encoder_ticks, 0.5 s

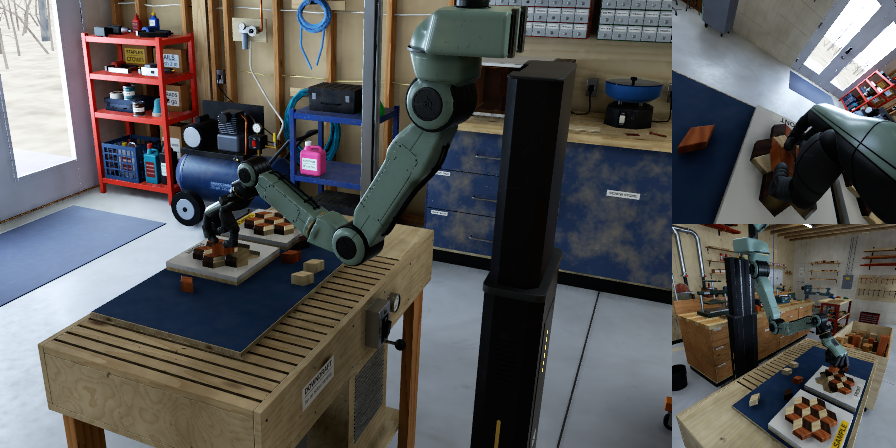R joints 11 23 93 -2 -80 5, 711 -114 91, -1 3 -100, 96 -29 -1, 13, tips 23 33 129, 23 77 131, 8 54 76, -14 51 67. Torso joints 750. Base. Camera -304 1361 827, 39 -85 -36, -91 -41 0
2178,2314,3101,2024,1140,2110,13,23,33,129,23,77,131,8,54,76,-14,51,67,750,0,0,2048

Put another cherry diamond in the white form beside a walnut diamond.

2275,2399,2956,1992,1196,2164,0,23,40,126,25,70,128,8,54,76,-14,50,68,750,0,0,2048
